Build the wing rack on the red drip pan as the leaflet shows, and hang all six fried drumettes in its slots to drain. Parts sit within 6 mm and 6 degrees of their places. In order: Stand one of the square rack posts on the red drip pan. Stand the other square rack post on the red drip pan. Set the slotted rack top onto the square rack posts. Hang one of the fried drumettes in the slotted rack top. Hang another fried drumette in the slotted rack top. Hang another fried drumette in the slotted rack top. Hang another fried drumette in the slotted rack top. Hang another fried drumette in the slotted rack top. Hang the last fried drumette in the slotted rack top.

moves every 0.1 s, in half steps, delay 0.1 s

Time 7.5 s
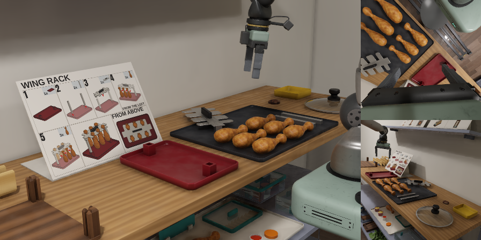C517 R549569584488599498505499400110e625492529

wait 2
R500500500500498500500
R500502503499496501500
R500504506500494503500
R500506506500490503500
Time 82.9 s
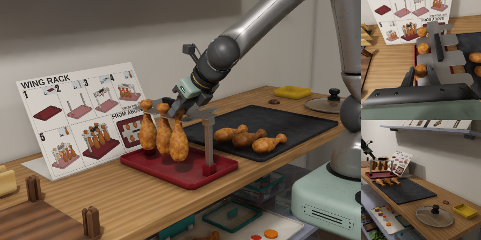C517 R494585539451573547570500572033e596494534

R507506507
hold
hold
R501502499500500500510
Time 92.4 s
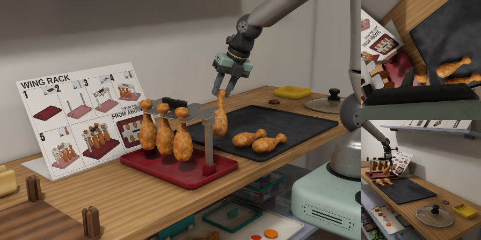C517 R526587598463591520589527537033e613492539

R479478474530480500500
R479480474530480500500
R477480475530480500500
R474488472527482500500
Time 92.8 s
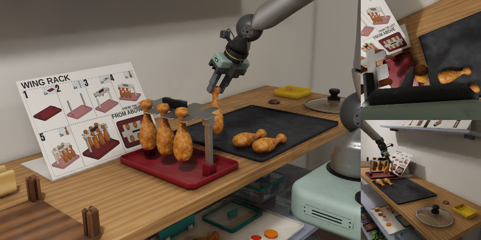C517 R521582591458583537580515558033e618492535

R469494469524484500500
R465500464520486501500
R465506467516488499500
R471506475513490499500
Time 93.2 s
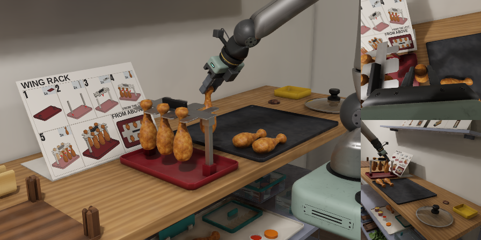C517 R514582584453576546573504569033e615492534

R481504482508494500500
R491502490
hold
R500500500501500499500
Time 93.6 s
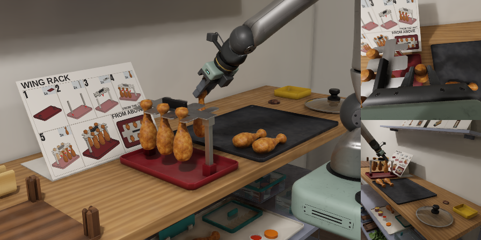C517 R510583581451573548570500571033e614492534

hold
hold
hold
R489500488
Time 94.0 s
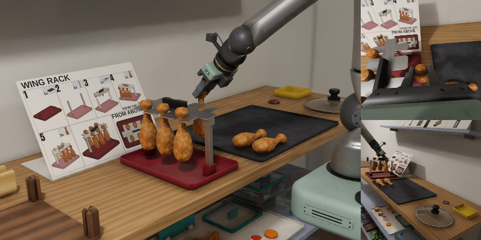C517 R510583581452573548570499571033e613492534

R477500478
R469500469
R468500465
R470500470
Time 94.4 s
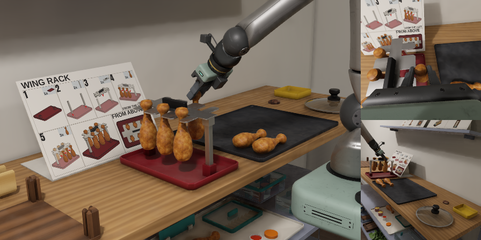C517 R504583574452573548570499571033e609492535

R474500475
R481504479501498501500
R487508485
R493504493500500500500
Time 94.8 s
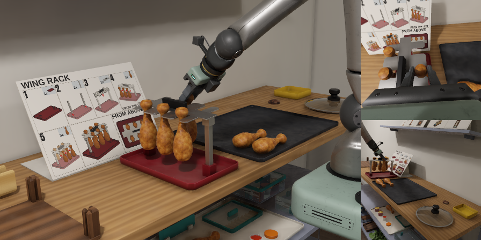C517 R500584570451573548570499572033e605492536

hold
hold
R499500499
R497500497
R497500497
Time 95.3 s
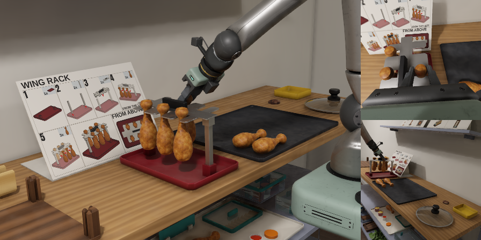C517 R499584569452573548570499572033e604492536

hold
hold
R500500500500500500510
hold
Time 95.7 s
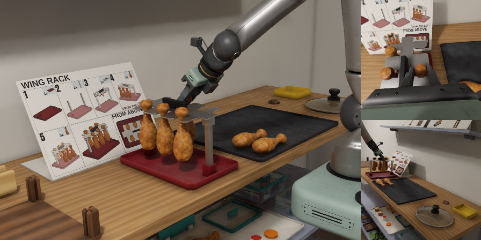C517 R499584569452573548570499572033e604492536

hold
R501500501
hold
hold
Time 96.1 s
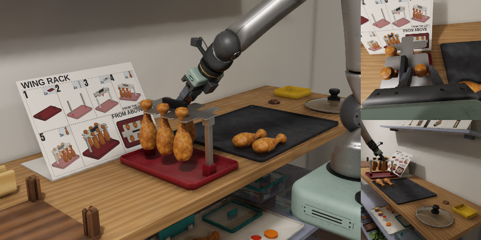C517 R499584569452573548570499572043e604492536

R501496499
R507476493497502500500
R515456489494504500500
R524454494489508499500
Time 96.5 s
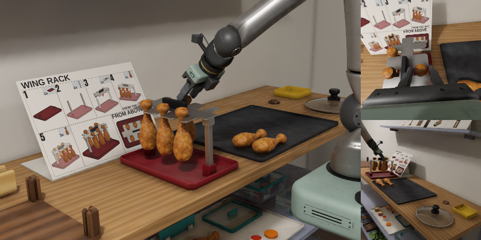C517 R501579568452574548571500571043e608492535

R532468503482512501500
R539492516476516500500
R541514527472520499500
R542524535470520500500
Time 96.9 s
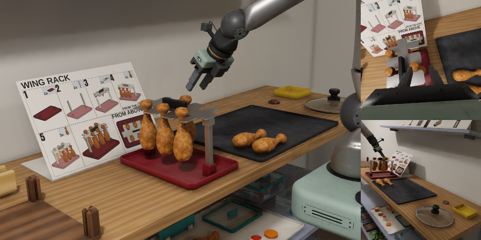C517 R509577571458582539579512560043e615492533

R544524533470520500500
R544524530470520500500
R542526532470520500500
R544524533469522501500
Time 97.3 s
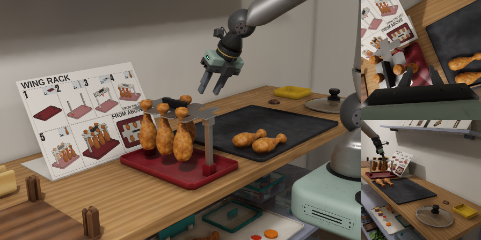C517 R517581577462588527586523546043e617492534

R542522532467522500500
R542524532469520499500
R542524532470520500500
R544522530470520500500
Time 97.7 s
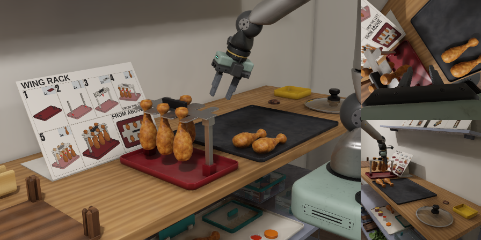C517 R527587585465593511592531524043e617492535

R541522530470520500500
R541522530470520500500
R541522530470520500500
R542520532470520500500
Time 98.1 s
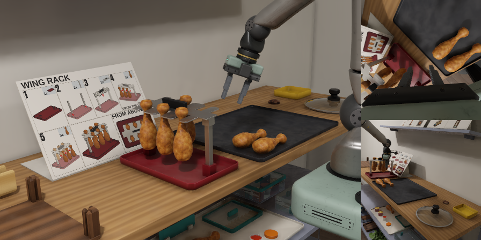C517 R536591592466594495594534502043e613492539

R541522533470520500500
R540522532470520500500
R541520530469520499500
R541520530470520500500
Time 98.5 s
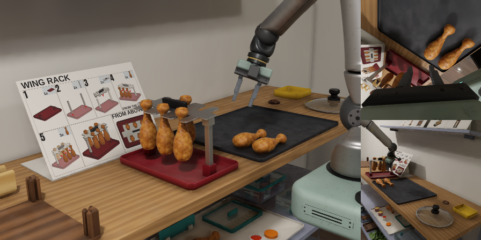C517 R545596599464591479592532479043e607493545

R540520532470520500500
R541520533470520500500e458518552
R539520534470520500500
R538520530470520500500
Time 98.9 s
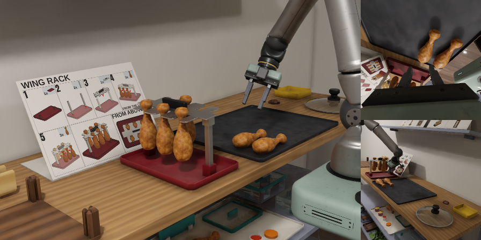C517 R555601607458583462587524456043e596497559

R540518532470520500500
R540518532470520500500
R537518531470520500500
R534516528473518500500
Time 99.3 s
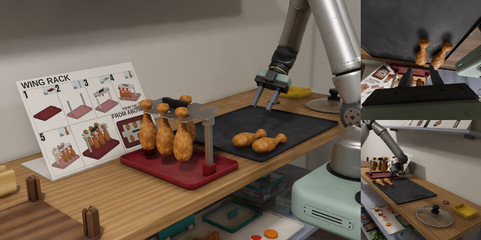C517 R564605614452573451578511439043e590504574

R527516524479514500500
R515524513483512499500
R504530504486510499500
R497528497492506500500
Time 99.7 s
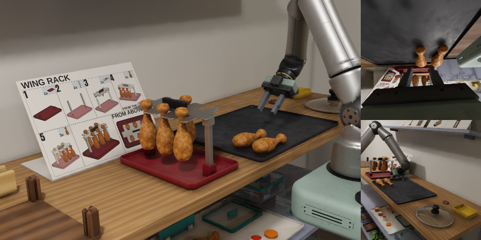C517 R567609618447566447572502431043e589508582

R493522493496502501500
R495514494
R499506499
hold
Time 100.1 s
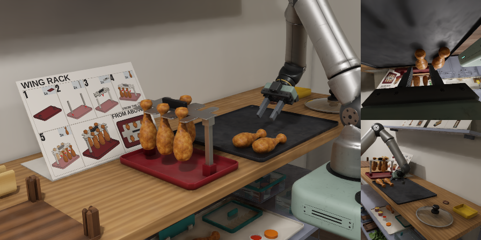C517 R566613617446564445571500430043e587511585

hold
R496518496499500499515
R492538491
R490548492
R492546491
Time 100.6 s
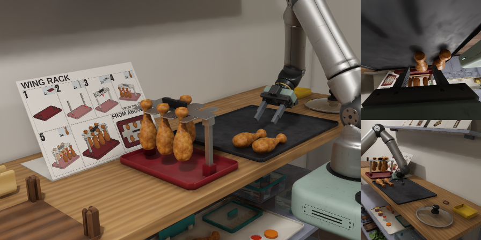C517 R566617616446564445571499430058e586513587

R491538490
R489530491
R490522492
R493514493
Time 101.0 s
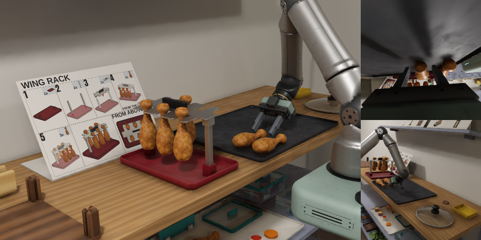C517 R563626614446564445571500430058e583517591

R496506496
R499502499
hold
hold
R500500500500498500460
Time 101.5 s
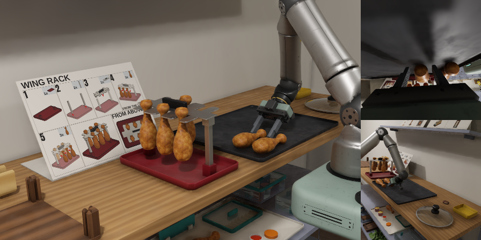C517 R562628613446564445571500430058e582518592

R500500500500498500460
R500500500500500500460
R500500500500500500490
R500500500500500500490
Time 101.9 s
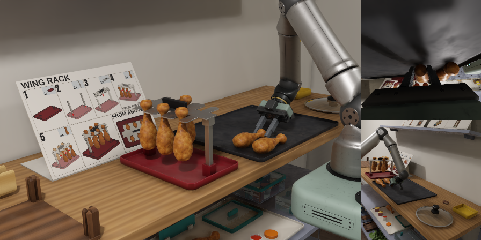C517 R563628613447564445572500430034e582518592

R500500500500500500490
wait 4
R495482494508496500500
R488464487517490501500e501462450
R482448481521486500500
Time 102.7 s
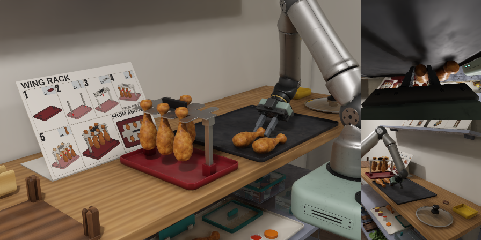C517 R562625612448567447573503432033e583516589

R478444482523484501500
R475446485525480501500
R471456489528480501500
R465466491528480501500
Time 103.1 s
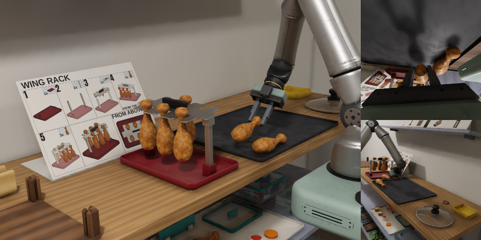C517 R557614608455577454582515445033e586505574

R465474494528480501500
R463476495528480501500
R465476494530480500500
R465476494530480500500
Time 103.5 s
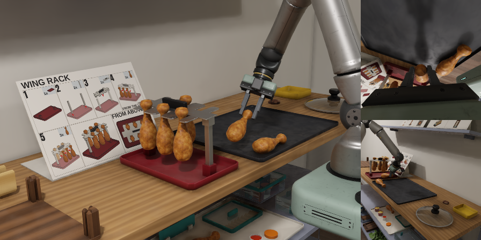C517 R548608606462587469590527466033e592498559

R463476495528480501500
R462476497528480501500
R463476495530480500500
R463474495531480501500
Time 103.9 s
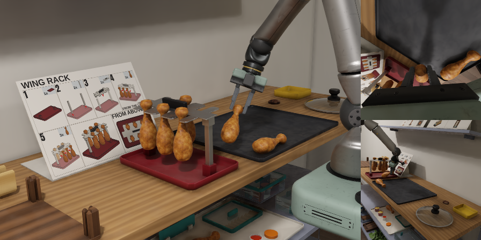C517 R540603605465592484594533488033e596495551

R463474495530480503500
R462474497528480501500
R462474497530480500500
R461472495530480500500
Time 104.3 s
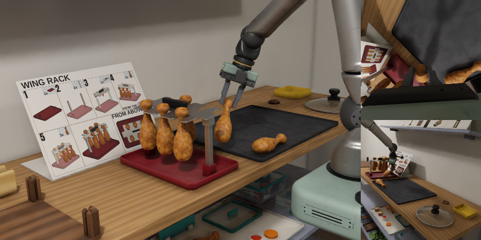C517 R532598605466594499594534508033e600494547

R462472494530480500500
R461474495530480500500
R462474497528480501500
R462472497528480501500
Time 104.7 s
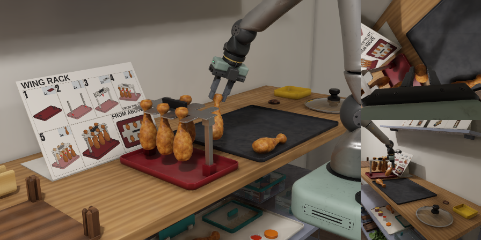C517 R524592604465592515591530530033e603493543

R462472494530480500500
R462472494530480500500
R461472495530480500500
R461472495530480500500
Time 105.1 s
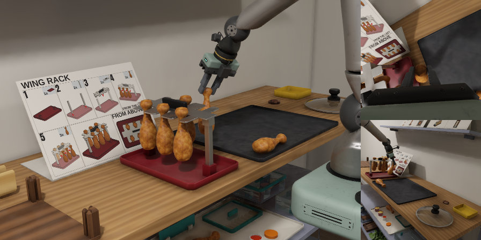C517 R515586603461587531584520550033e605492541

R461474493528480501500
R460480485525482501500
R459488478524486500500
R460498471520488501500
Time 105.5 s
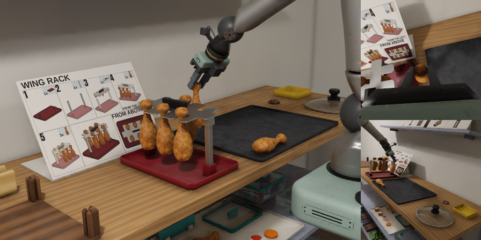C517 R506581600455579542576508564033e604492540

R463506466514488501500
R472506472510492499500
R480504481508494500500
R489502491
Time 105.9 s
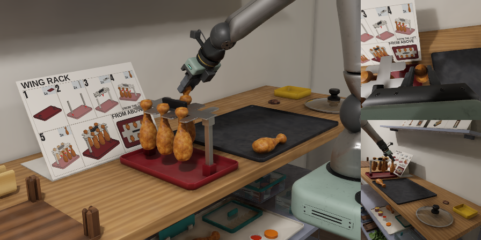C517 R499582594452574547571501570033e601493539

R496502496501500499500
hold
hold
hold
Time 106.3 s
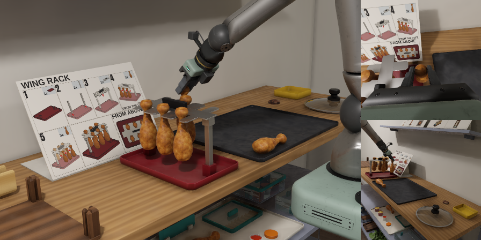C517 R498582593452573548571500571033e599493538

R489500491
R477502478
R469502469
R466500466
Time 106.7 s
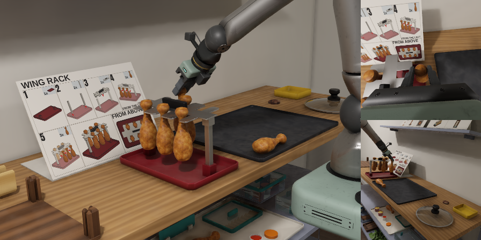C517 R494583590452573548571500571033e598493538

R469500469
R473500473
R482504481
R487506485
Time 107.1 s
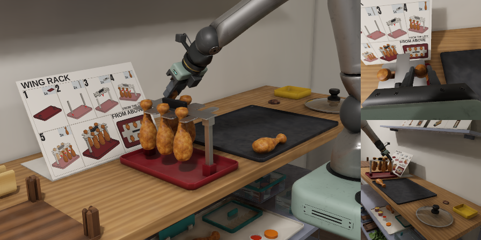C517 R488583583452573548571500571033e593494537

R492504491500500500500
hold
hold
R501500501500500500510
hold
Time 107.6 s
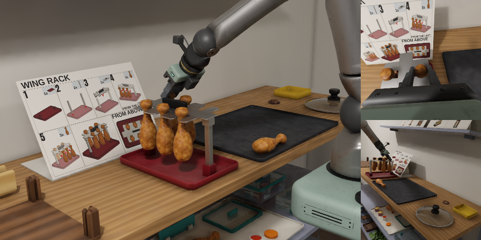C517 R487584582452573548571500571033e591495537

R501500501
R503496500
R507478496497502500500
R515458489494504500500
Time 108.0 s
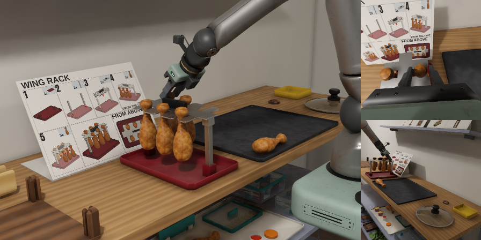C517 R487584582452573548571500571043e592495537

R527454489489508499500
R538466495483512499500
R548490505476516500500
R557514513472518502500
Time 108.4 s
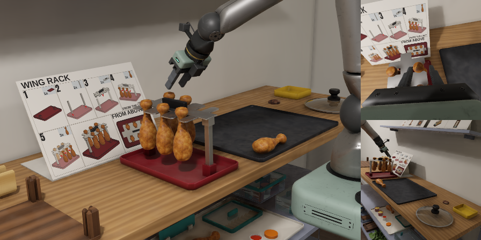C517 R494575580456579543576507565043e602493537

R559524517470520500500
R560526516469520499500
R560526516469520499500
R559522517470520500500
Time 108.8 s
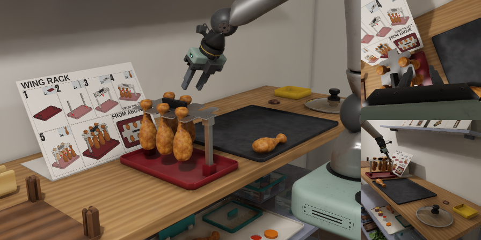C517 R506579583461586532584519551043e607492538

R557524515470520500500
R559524514470520500500
R559524514470520500500
R557522515470520500500
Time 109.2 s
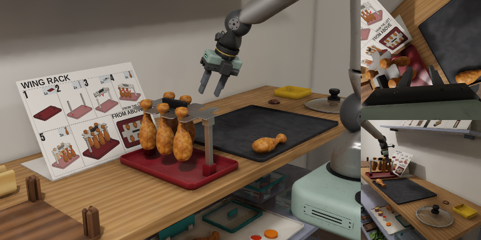C517 R519584587465592517590529532043e612492538

R557524515469520499500
R559522514469520499500
R559522514470520500500
R557522515470520500500
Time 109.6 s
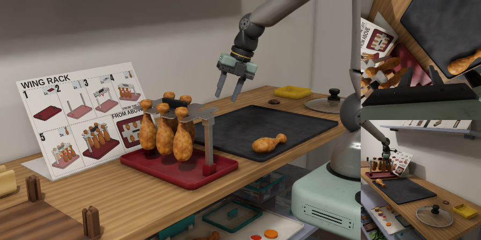C517 R532589590466594500594533510043e614492539

R557522515470520500500
R557522515470520500500
R557520515470520500500
R555520515469520499500
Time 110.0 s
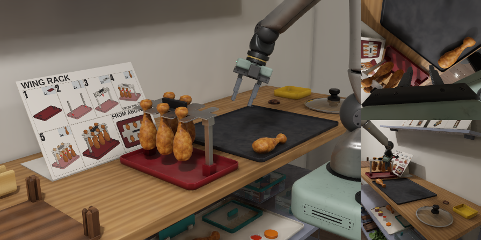C517 R545594594465592484593534487043e612492542

R555520515470520500500
R557520515470520500500
R557520515470520500500e453512537
R555520515470520500500
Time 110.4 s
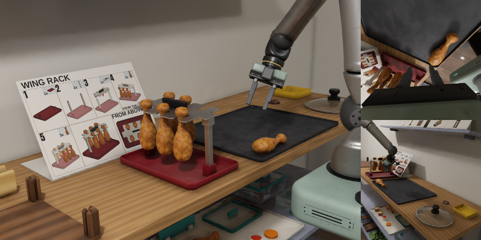C517 R557599597461587469590528466043e605493548

R555520515470518500500
R556518517469518499500
R553518517469520499500
R552518515472520499500
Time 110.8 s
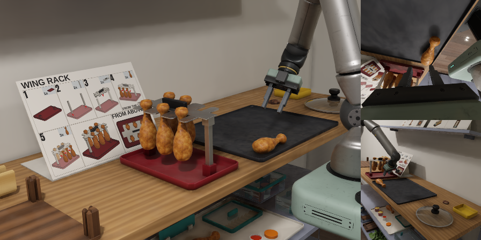C517 R571603602455576454582516445043e592499563

R549518515476516500500
R541516512479514500500
R525522504482512501500
R510530496486508499500
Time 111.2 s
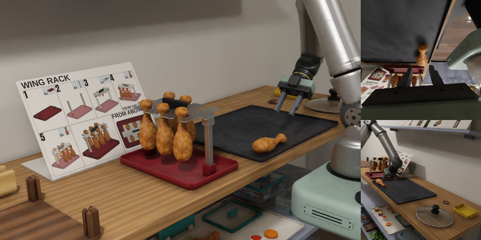C517 R580606605449568448575506434043e588504573

R499530493492506500500
R493524493
R496514496499500499500
hold
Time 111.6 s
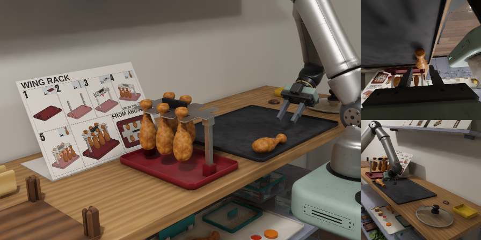C517 R580613603446564445572500430043e585509580

R500500500
hold
hold
R496520496500500500515
R492538491
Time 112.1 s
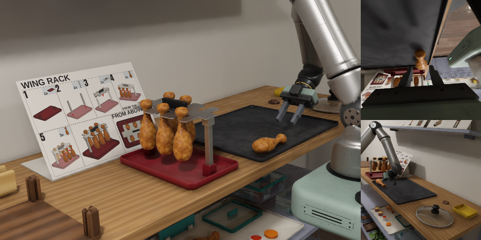C517 R580613603447564445572500430043e585509580

R490546492
R492544491
R491538490e479522519
R491530490
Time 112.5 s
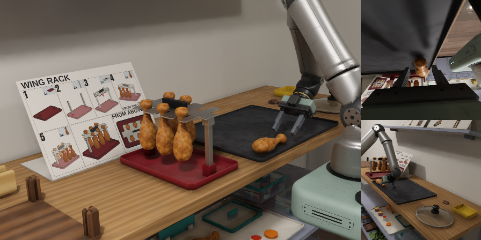C517 R579622601447564445572500430058e582513585

R491522490
R493514493
R494508497
hold
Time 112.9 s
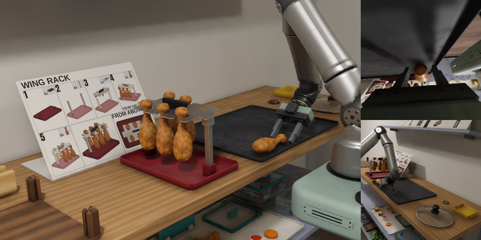C517 R576628599447564445572500430058e579516587

hold
hold
R501498501500500500460
R500498500500500500460
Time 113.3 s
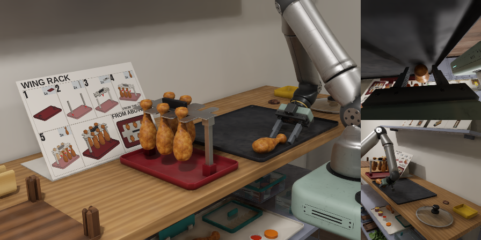C517 R576628599447564445572500430057e579516587

R500500500500500500460
R500500500500500500490
R500500500500500500490
R500500500500500500490
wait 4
R495484494508496500500
